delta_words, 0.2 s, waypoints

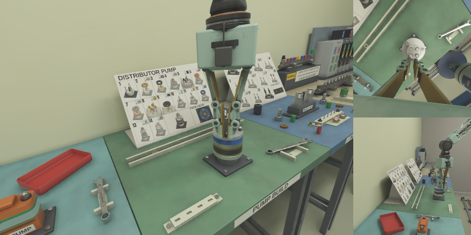R 113 210 408, 1 100 0, 92 0 -38, 11. Base. Camera 344, -3 37 93, 100 9 0

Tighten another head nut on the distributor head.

R left 1 up 1 cw 1 close 11 B500500500
